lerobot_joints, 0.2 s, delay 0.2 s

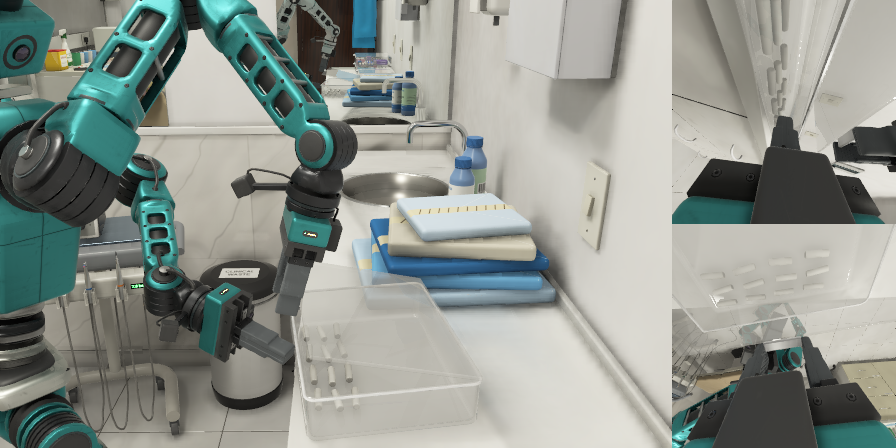R joints 136 -13 127 126 45 61 138, 253 -368 990, -22 16 -96, -60 -80 0, 49. L joints 65 -23 -117 85 -19 -44 -170, 251 -357 898, 31 -92 -25, 8 -23 97, 0. Torso joints 198. Camera -209 -927 1362, 66 66 -35, 71 -71 -1
{"right_j1.pos": 135.9, "right_j2.pos": -13.1, "right_j3.pos": 127.1, "right_j4.pos": 126.3, "right_j5.pos": 45.2, "right_j6.pos": 60.7, "right_j7.pos": 138.2, "right_grip.pos": 52, "left_j1.pos": 65.5, "left_j2.pos": -23.0, "left_j3.pos": -116.8, "left_j4.pos": 85.0, "left_j5.pos": -19.4, "left_j6.pos": -43.9, "left_j7.pos": -169.6, "left_grip.pos": 0, "t1.pos": 198.3}

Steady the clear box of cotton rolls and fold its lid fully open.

{"right_j1.pos": 136.3, "right_j2.pos": -13.4, "right_j3.pos": 126.8, "right_j4.pos": 126.4, "right_j5.pos": 44.9, "right_j6.pos": 61.0, "right_j7.pos": 138.3, "right_grip.pos": 42, "left_j1.pos": 65.6, "left_j2.pos": -22.9, "left_j3.pos": -116.8, "left_j4.pos": 85.3, "left_j5.pos": -19.2, "left_j6.pos": -44.0, "left_j7.pos": -169.7, "left_grip.pos": 0, "t1.pos": 198.3}
